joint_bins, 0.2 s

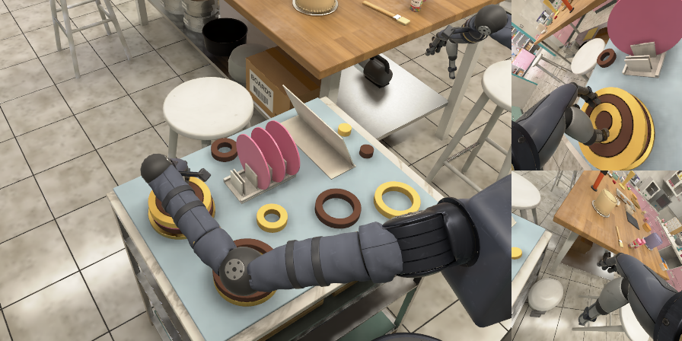R joints 85 43 -70 87 -119 79 -138, 660 -230 262, 0 0 -100, 100 0 0, 96, tips 15 -12 123, 21 106 124, 4 106 125, -13 107 122, -28 104 102. L joints 36 60 -15 61 82 -70 -45, 565 568 97, 1 2 -100, -92 40 0, 52, tips 15 -13 124, 24 -80 125, 7 -81 126, -10 -41 64, -21 -39 59. Torso joints 684. Base. Camera -323 652 1128, 64 -21 -74, -31 -95 0

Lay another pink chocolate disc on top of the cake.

128 128 128 127 128 128 128 255 128 128 128 128 128 128 128 128 128 128 128 128 128 128 128 133 128 127 142 132 116 120 76 128 121 128 128 135 128 128 136 128 128 128 128 128 128 128 128 128 128 128
